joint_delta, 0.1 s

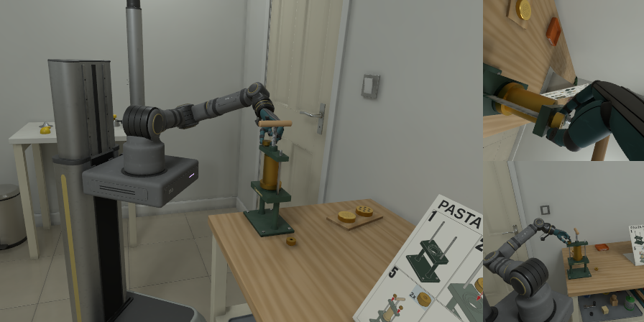R joints -91 97 -110 107 49 66 -20, 450 66 250, -16 -77 -62, 98 -21 0, 10, tips 13 24 104, 12 57 105, 5 36 59. Torso joints 540. Base. Camera 651 -938 503, -26 92 -30, 96 28 5

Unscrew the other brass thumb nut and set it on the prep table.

R452483513564535424425490t507543471i511453466m500500498 B500500500
